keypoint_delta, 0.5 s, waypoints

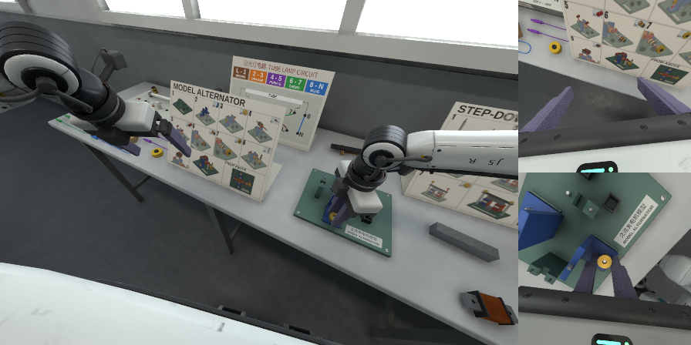R 217 456 236, 0 100 1, -2 1 -100, 27. L -258 302 345, 2 91 42, 100 0 -4, 128. Base. Head 12 48. Camera 495, 0 75 66, 100 0 0

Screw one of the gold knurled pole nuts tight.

R499500500511500510492500490 L500500500 B500500500
